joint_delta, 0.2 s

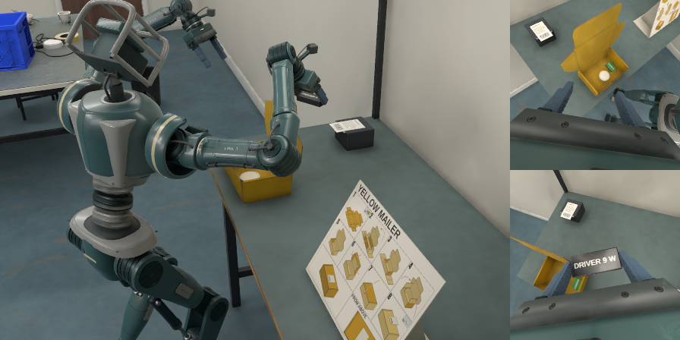R joints 140 80 -100 114 -88 90 34, 431 -379 378, 62 0 -78, 0 -100 0, 85. L joints 110 36 -77 87 -58 81 -24, 475 54 387, 8 -61 -79, -99 -12 0, 77. Torso joints 370. Base. Camera -882 -1349 1090, 64 58 -51, 66 -75 -4

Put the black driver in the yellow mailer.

R500500500500500501500498 L500501500501500499500500 B499533442
